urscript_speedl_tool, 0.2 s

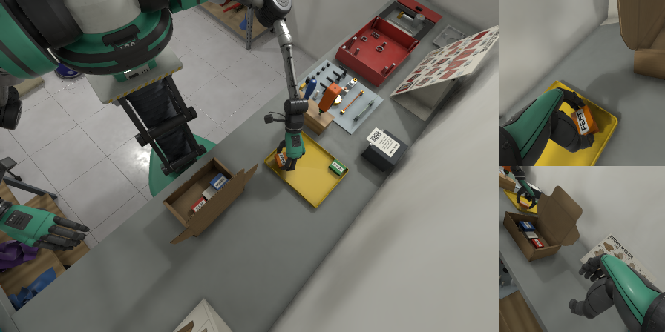R -427 651 80, 25 96 -8, 91 -27 -31, 53, tips 15 13 124, 21 81 125, 4 81 125, -12 81 122, -27 83 110. L 173 817 363, -18 98 -5, -30 0 95, 50, tips 15 -13 124, 23 -78 125, 6 -78 125, -10 -41 57, -21 -40 52. Base. Camera 1673, 5 92 38, 100 -6 0

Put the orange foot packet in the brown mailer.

speedl(in_tool([0.000, 0.000, 0.000, 0.00, 0.00, 0.00]), a=5) # right
rq_move(114) # right
set_thumb([0.000, 0.000, 0.000]) # right
set_index([0.000, 0.000, 0.000]) # right
set_middle([0.000, 0.000, 0.000]) # right
set_ring([0.000, 0.000, 0.000]) # right
set_little([0.000, 0.000, 0.000]) # right
speedl(in_tool([0.015, 0.003, -0.056, 0.00, 0.00, 0.00]), a=5) # left
rq_move(161) # left
set_thumb([0.000, 0.000, 0.000]) # left
set_index([0.000, 0.000, 0.000]) # left
set_middle([0.000, 0.000, 0.000]) # left
set_ring([0.000, 0.000, 0.000]) # left
set_little([-0.002, -0.005, -0.005]) # left
set_base([0.000, 0.000, 0.00])
